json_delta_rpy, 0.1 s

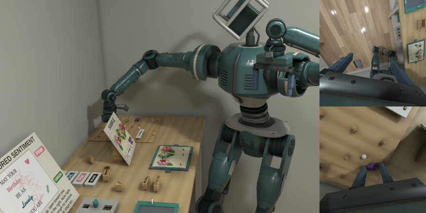R 318 -618 28, 0 -1 -100, 38 92 -1, 37. L 319 239 408, 0 0 -100, 0 -100 0, 110. Base. Camera 1506 762 790, -71 -62 -33, -65 76 -4

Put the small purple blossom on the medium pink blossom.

{"right": {"grip": 0.20}}
